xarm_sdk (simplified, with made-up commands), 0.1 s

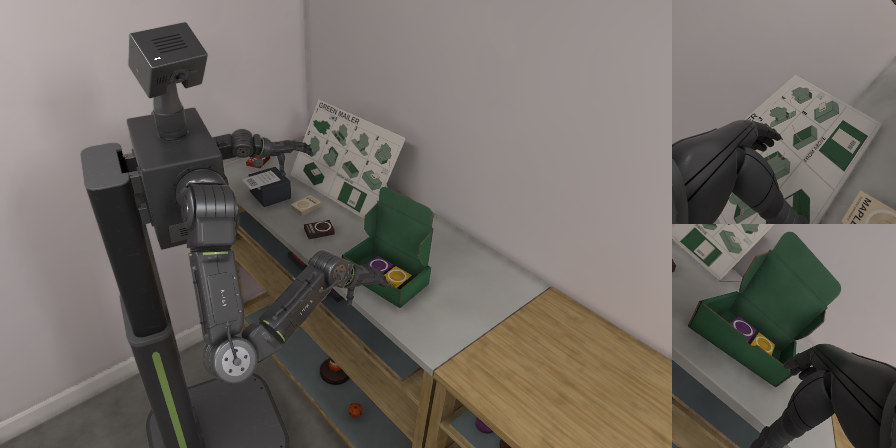R 419 -250 100, 17 5 -98, 95 25 17, 81, tips 13 -10 103, 18 89 104, 3 90 106, -10 90 102, -24 88 86. L 461 330 161, 51 -5 -86, -86 6 -51, 81, tips 12 17 99, 18 -96 100, 3 -97 101, -10 -97 98, -24 -95 81. Base. Camera -63 -1135 1053, 33 73 -59, 91 -41 0
right.set_servo_cartesian([418.7, -250.1, 99.8, 170.0, -0.1, 104.8])
right.set_gripper_position(850)
right.move_thumb(12.6, -10.4, 103.3)
right.move_index(18.0, 88.6, 104.4)
right.move_middle(3.1, 89.5, 105.6)
right.move_ring(-10.3, 90.2, 101.9)
right.move_little(-23.8, 88.1, 85.6)
left.set_servo_cartesian([461.5, 330.5, 161.0, -149.2, -0.6, -94.3])
left.set_gripper_position(850)
left.move_thumb(12.5, 17.4, 99.5)
left.move_index(18.0, -96.1, 100.3)
left.move_middle(3.1, -96.6, 100.9)
left.move_ring(-10.4, -97.1, 98.3)
left.move_little(-24.0, -94.7, 80.9)
base.move(0.0, 0.0, 0.0)

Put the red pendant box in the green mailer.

right.set_servo_cartesian([418.6, -249.9, 99.9, 170.0, 0.1, 104.8])
right.move_thumb(12.7, -10.3, 103.3)
right.move_index(18.8, 89.2, 104.5)
right.move_ring(-10.3, 90.1, 101.9)
right.move_little(-23.8, 88.3, 85.7)
left.set_servo_cartesian([454.2, 377.4, 151.9, -152.5, -1.9, -87.3])
left.move_thumb(12.4, 19.7, 98.3)
left.move_index(18.0, -98.5, 99.3)
left.move_middle(3.1, -98.2, 100.0)
left.move_ring(-10.3, -99.4, 96.5)
left.move_little(-23.9, -95.9, 80.0)
base.move(0.0, -0.1, 0.0)
